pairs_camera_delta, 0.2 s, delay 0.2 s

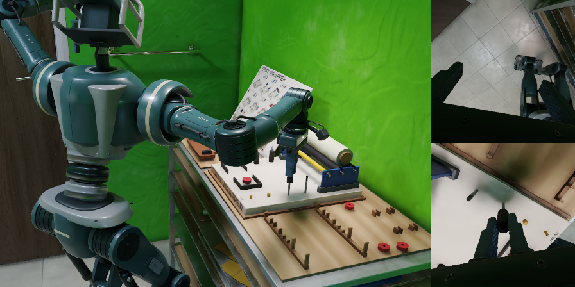R 213 77 1224, -3 93 37, -48 32 -82, 16. L -506 -365 1707, -3 93 37, 85 21 -47, 110. Base. Camera 640, 3 -93 -37

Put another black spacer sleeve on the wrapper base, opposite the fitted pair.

R: position x=-1 y=+34 z=+14 rotation rx=+0.1 ry=+0.0 rz=-0.1 grip=-7 | L: position x=+0 y=+0 z=+0 | base forward=+0 left=+0 turn_left=+0.0
